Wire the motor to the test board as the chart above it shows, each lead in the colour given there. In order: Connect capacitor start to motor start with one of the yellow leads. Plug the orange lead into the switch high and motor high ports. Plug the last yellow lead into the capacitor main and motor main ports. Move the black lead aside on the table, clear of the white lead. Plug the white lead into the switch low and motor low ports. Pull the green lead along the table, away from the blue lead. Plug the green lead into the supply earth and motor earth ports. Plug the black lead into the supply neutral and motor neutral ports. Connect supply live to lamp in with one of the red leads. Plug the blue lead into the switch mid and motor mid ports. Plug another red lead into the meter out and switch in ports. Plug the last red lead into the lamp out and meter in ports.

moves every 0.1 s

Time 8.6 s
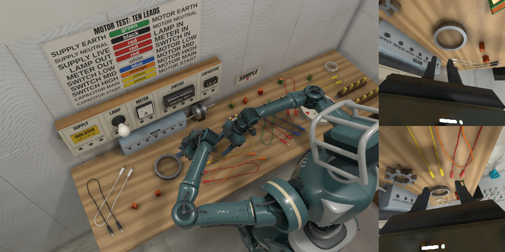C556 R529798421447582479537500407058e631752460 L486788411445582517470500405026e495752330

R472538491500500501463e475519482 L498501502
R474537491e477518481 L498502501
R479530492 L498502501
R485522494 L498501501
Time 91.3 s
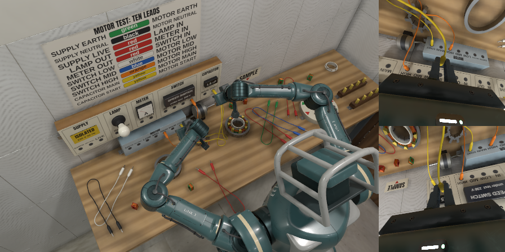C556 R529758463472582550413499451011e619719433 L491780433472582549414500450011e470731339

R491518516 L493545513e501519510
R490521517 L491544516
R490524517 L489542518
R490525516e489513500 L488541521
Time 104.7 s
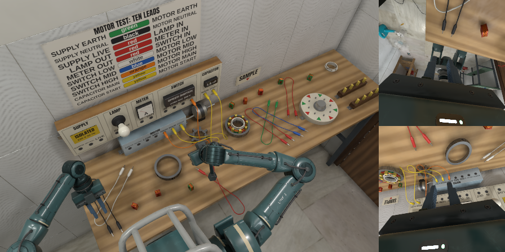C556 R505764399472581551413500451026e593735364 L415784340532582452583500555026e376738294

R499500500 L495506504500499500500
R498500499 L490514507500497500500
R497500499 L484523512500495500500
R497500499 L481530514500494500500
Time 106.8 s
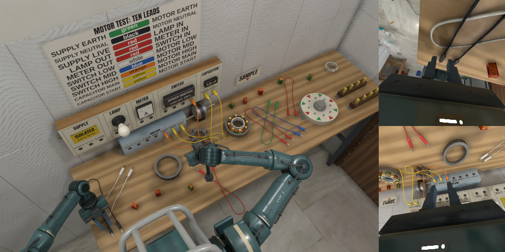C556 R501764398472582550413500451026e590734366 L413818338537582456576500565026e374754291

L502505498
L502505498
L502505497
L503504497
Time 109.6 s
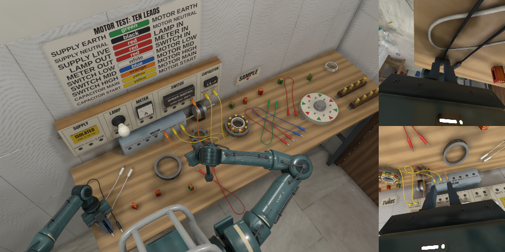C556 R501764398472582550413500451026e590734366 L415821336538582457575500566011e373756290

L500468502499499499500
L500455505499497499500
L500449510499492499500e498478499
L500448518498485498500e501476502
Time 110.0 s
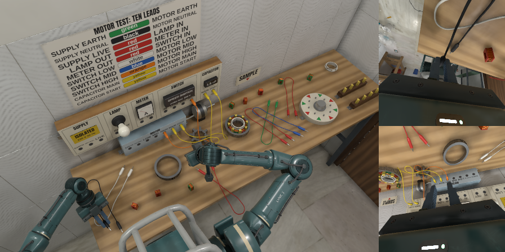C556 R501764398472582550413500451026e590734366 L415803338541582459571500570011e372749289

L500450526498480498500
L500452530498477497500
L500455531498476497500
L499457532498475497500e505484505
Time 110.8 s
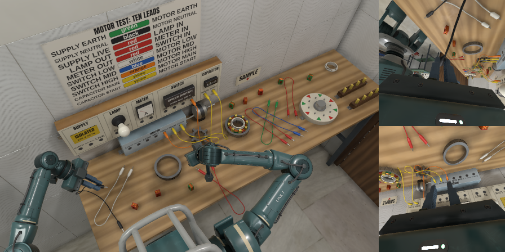C556 R501764398472582550413500451026e590734366 L414765363566575493509501600011e375734293

L497457524500476494500
L496457522501476494500
L496456519502476494500
L495455517502476494500e498483487
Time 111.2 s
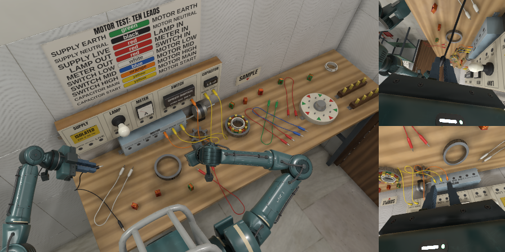C556 R501764398472582550413500451026e590734366 L412746373570569519474500597011e376728290

L495455515502476494500e498482485
L494455514503476493500e498482483
L494455512505476493500e497484482
L493454510505476494500
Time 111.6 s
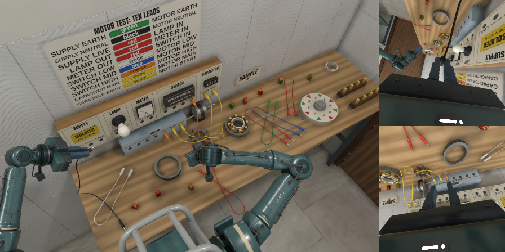C556 R501764398472582550413500451026e590734366 L409726379564561546442501581011e375720284

L492453508505476494500
L492452508506476494500
L491450509507476495500e506477485
L491448508507477496500e510472487
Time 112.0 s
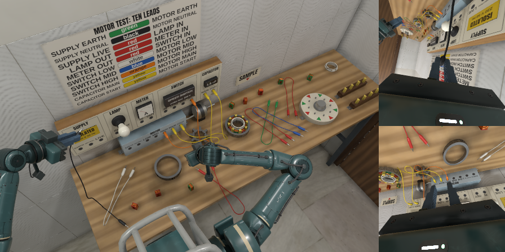C556 R501764398472582550413500451026e590734366 L406706383548551571417501556011e376712277

L492445507507479496500e514471491
L492444506506481497500
L494444504504486498500
L497445502502492500500
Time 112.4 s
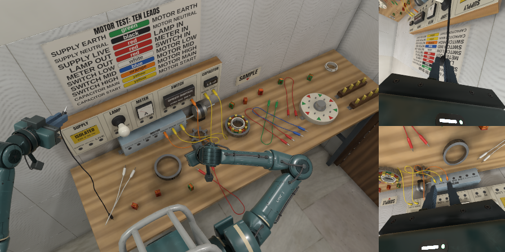C556 R501764398472582550413500451026e590734366 L403682385529543585405501532011e384700276

L499451501501497500500
L500462501e529482517
L500476501
L500490500
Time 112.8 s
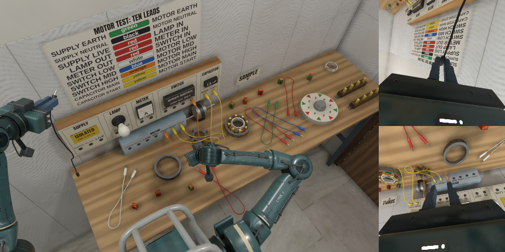C556 R501764398472582550413500451026e590734366 L402665386527543586404501529011e395693284

hold
hold
L500500500
hold
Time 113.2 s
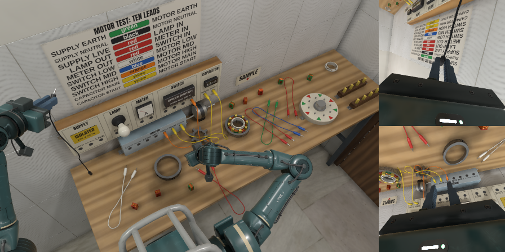C556 R501764398472582550413500451026e590734366 L402665386526543586404501529011e396693284

hold
hold
hold
hold
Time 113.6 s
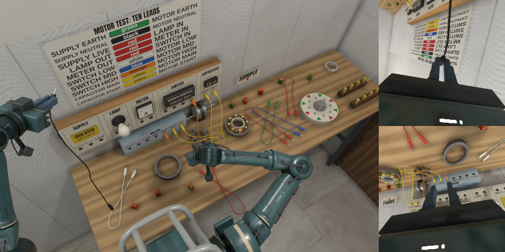C556 R501764398472582550413500451026e590734366 L402665386527543586404501529011e396693284

hold
hold
hold
hold
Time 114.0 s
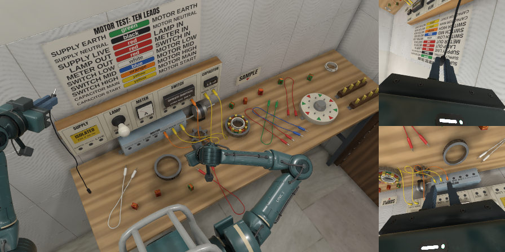C556 R501764398472582550413500451026e590734366 L402665386527543586404501529011e396693284

hold
hold
hold
hold
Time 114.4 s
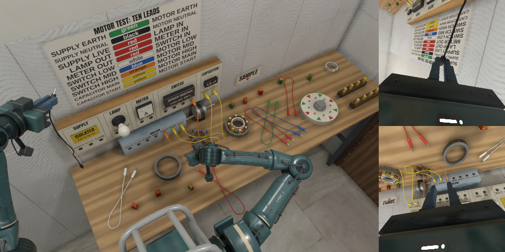C556 R501764398472582550413500451026e590734366 L402665386527543586404501529011e396693284

hold
hold
hold
hold
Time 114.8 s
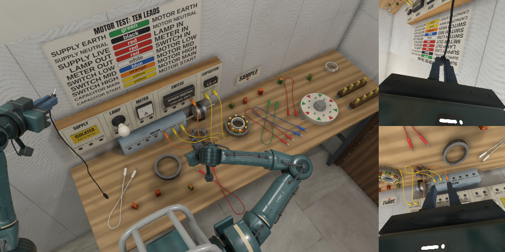C556 R501764398472582550413500451026e590734366 L402665386527543586404501529011e396693284

hold
hold
hold
hold
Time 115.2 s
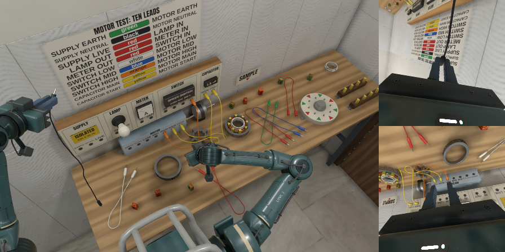C556 R501764398472582550413500451026e590734366 L402665386527543586404501529011e396693284

hold
hold
hold
hold
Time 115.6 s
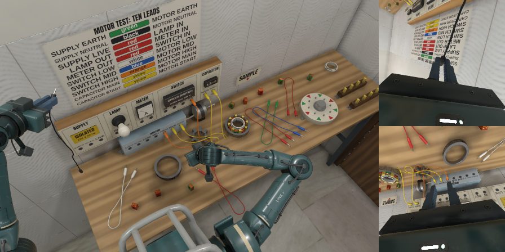C556 R501764398472582550413500451026e590734366 L402665386527543586404501529011e396693284

hold
hold
hold
hold
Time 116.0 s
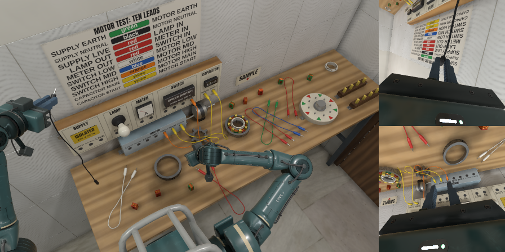C556 R501764398472582550413500451026e590734366 L402665386527543586404501529011e396693284

hold
hold
hold
hold
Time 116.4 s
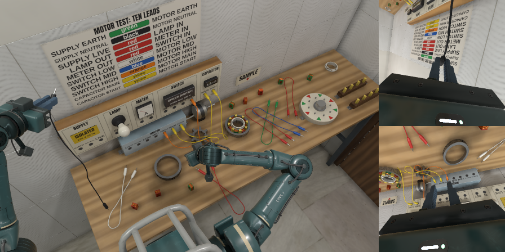C556 R501764398472582550413500451026e590734366 L402665386527543586404501529011e396693284

hold
hold
hold
hold
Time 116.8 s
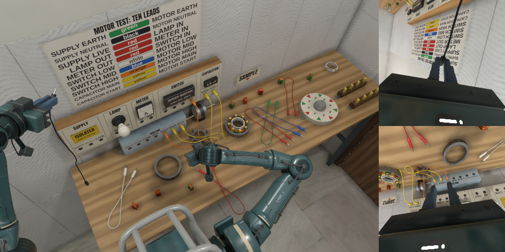C556 R501764398472582550413500451026e590734366 L402665386527543586404501529011e396693284

hold
hold
hold
hold
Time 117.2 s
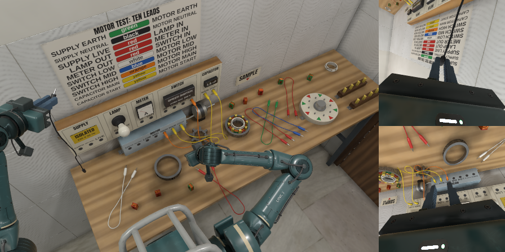C556 R501764398472582550413500451026e590734366 L402665386527543586404501529011e396693284

hold
hold
hold
hold
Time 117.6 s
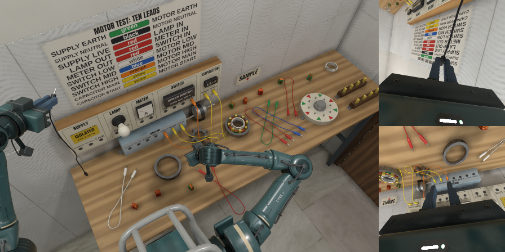C556 R501764398472582550413500451026e590734366 L402665386527543586404501529011e396693284

hold
hold
hold
hold
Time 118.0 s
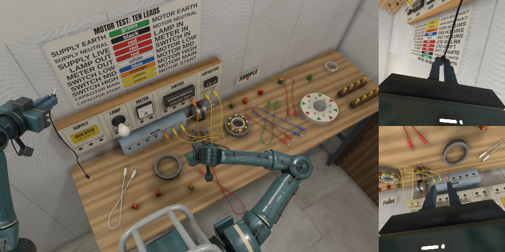C556 R501764398472582550413500451026e590734366 L402665386527543586404501529011e396693284

hold
hold
hold
hold
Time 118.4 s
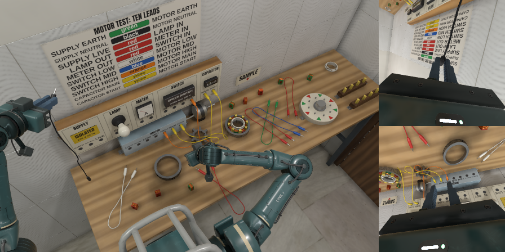C556 R501764398472582550413500451026e590734366 L402665386527543586404501529011e396693284

hold
hold
hold
hold
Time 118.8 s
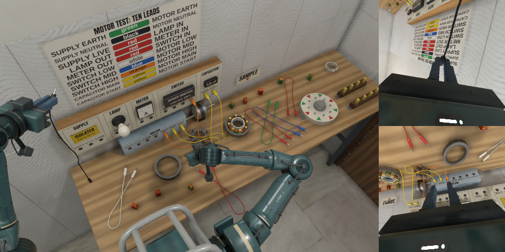C556 R501764398472582550413500451026e590734366 L402665386527543586404501529011e396693284

hold
hold
hold
hold
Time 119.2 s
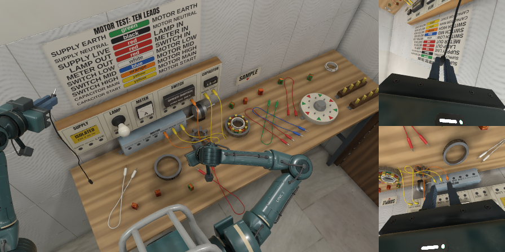C556 R501764398472582550413500451026e590734366 L402665386527543586404501529011e396693284

hold
hold
hold
hold
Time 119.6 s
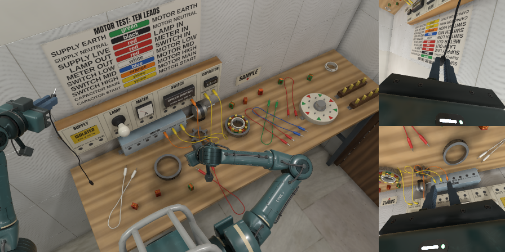C556 R501764398472582550413500451026e590734366 L402665386527543586404501529011e396693284

hold
hold
hold
hold
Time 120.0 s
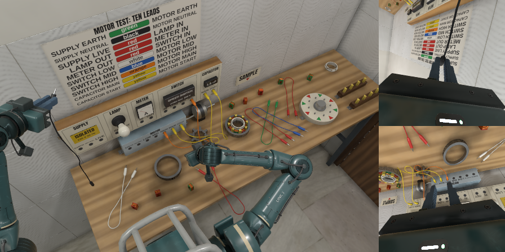C556 R501764398472582550413500451026e590734366 L402665386527543586404501529011e396693284

hold
hold
hold
hold
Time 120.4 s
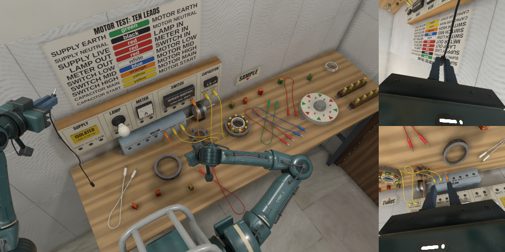C556 R501764398472582550413500451026e590734366 L402665386527543586404501529011e396693284

hold
hold
hold
hold
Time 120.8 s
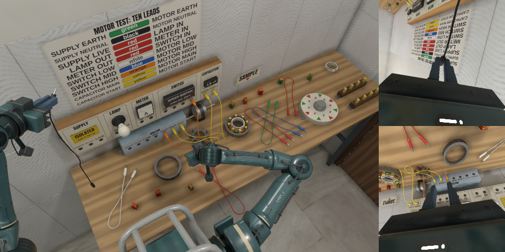C556 R501764398472582550413500451026e590734366 L402665386527543586404501529011e396693284

hold
hold
hold
hold
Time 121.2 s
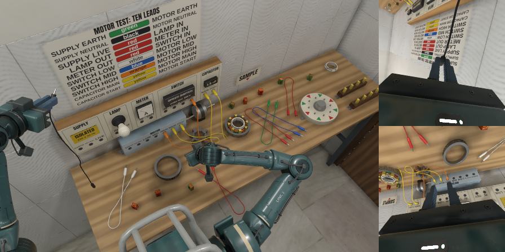C556 R501764398472582550413500451026e590734366 L402665386527543586404501529011e396693284

hold
hold
hold
hold
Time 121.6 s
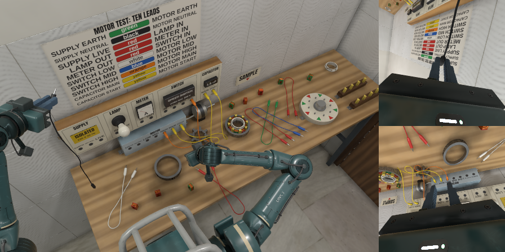C556 R501764398472582550413500451026e590734366 L402665386527543586404501529011e396693284

hold
hold
hold
hold
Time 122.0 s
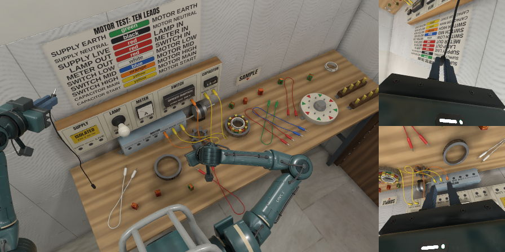C556 R501764398472582550413500451026e590734366 L402665386527543586404501529011e396693284

hold
hold
hold
hold
hold
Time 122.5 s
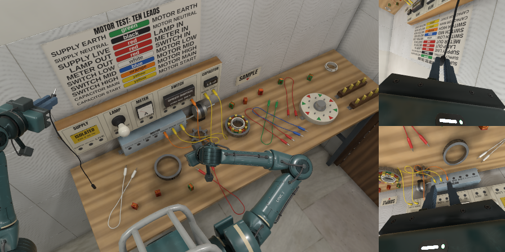C556 R501764398472582550413500451026e590734366 L402665386527543586404501529011e396693284

hold
hold
hold
hold
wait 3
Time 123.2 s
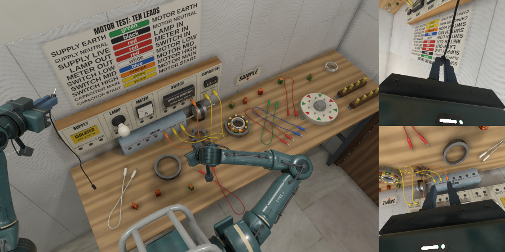C556 R501764398472582550413500451026e590734366 L402665386527543586404501529011e396693284

hold
hold
hold
hold
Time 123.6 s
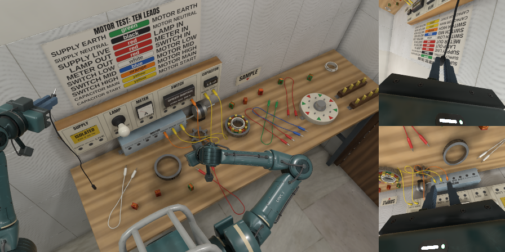C556 R501764398472582550413500451026e590734366 L402665386527543586404501529011e396693284

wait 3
L503500500
L507500499500501500500
L512499498500503500500
L516499498500504500500
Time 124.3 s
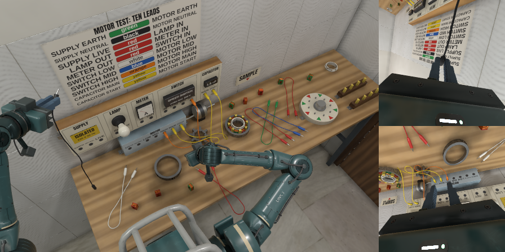C556 R501764398472582550413500451026e590734366 L405664385528543586405501531011e395693283

L520500498500505500500
L524500497500505500500
L528500496500506500500
L531500495500507500500
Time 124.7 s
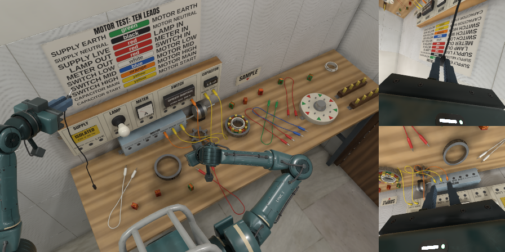C556 R501764398472582550413500451026e590734366 L415664384534543584407501538011e396692283

L536500495500509500500
L540500495500509500500e505497501
L544499495500510500500e508496501
L547499493501511500500
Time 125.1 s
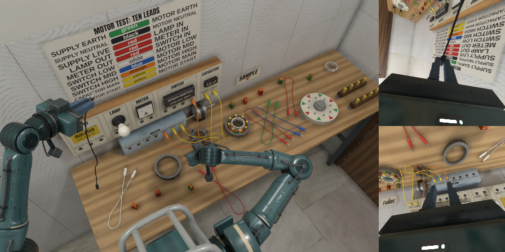C556 R501764398472582550413500451026e590734366 L432664382545543578413501550011e398691284

L552499493500512500500
L555500493500513500500
L557499492500513500500
L556499492500513500500
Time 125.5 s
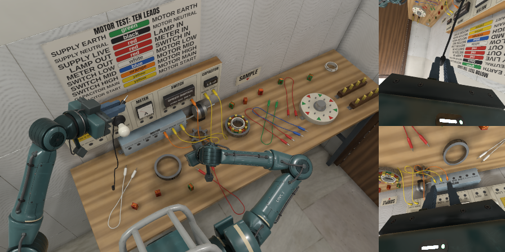C556 R501764398472582550413500451026e590734366 L455664379559543569424500565011e402690288

L553499492500512500500
L549500492501511500500
L545499493501510500500
L541500494500510500500
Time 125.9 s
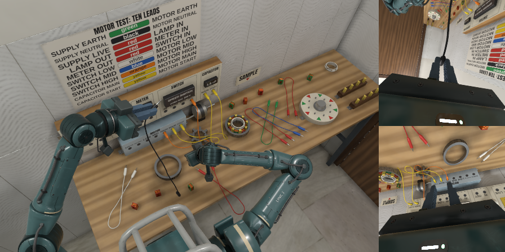C556 R501764398472582550413500451026e590734366 L477664376569542558436500577011e410690295

L536500495500509500500e518503515
L533500495500508499500e517503513
L528499495500506499500e516501509
L525499496500505500500
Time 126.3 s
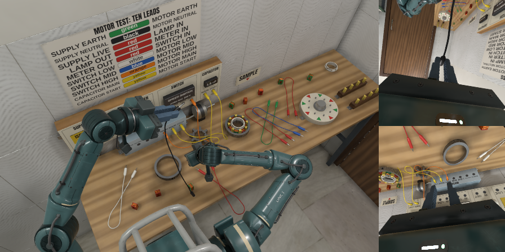C556 R501764398472582550413500451026e590734366 L491664374576542550445500584011e418691300

L521499496500505500500
L517500497500504500500
L512500498500503500500
L508501499
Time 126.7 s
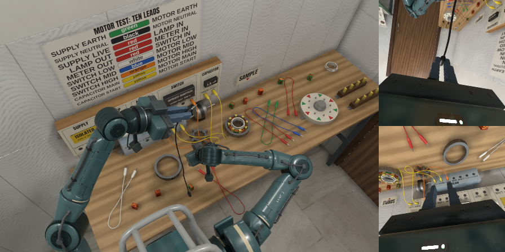C556 R501764398472582550413500451026e590734366 L499663373579542545450500587011e424691302

L504510499
L499522499
L495535498500501500500
L492545497e462516498
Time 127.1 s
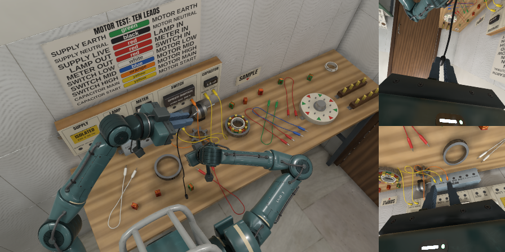C556 R501764398472582550413500451026e590734366 L499672372579542545451500587011e415694303

L487548494499500502500
L482547490498500503500
L478545488497500505500
L475544487497500506500e470513487
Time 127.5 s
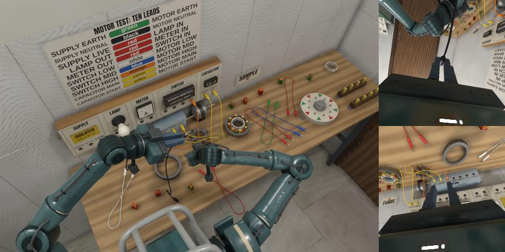C556 R501764398472582550413500451026e590734366 L492692368577546544451500587011e400701299

L473543486497500506500e471512484
L473542485496501506500e473513484
L473542485496501506500
L474543486496500507500
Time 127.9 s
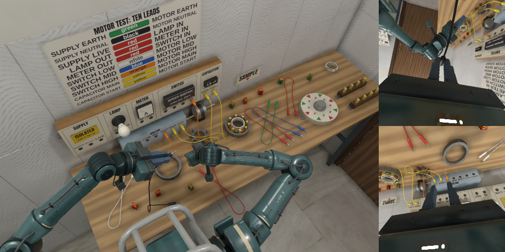C556 R501764398472582550413500451026e590734366 L481711362573554541451500587011e388707292

L476544487496500507500
L477545488496500508500e483513487
L478546488495500508500e485511487
L479546488495500508500e486512488
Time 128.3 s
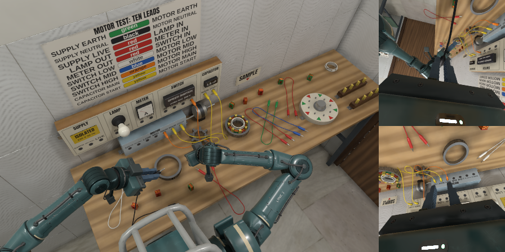C556 R501764398472582550413500451026e590734366 L471730356567564538451500587011e380713286

L479547489496500507500e487513488
L480546490496500507500
L484537491496500506500
L489526494497500505500
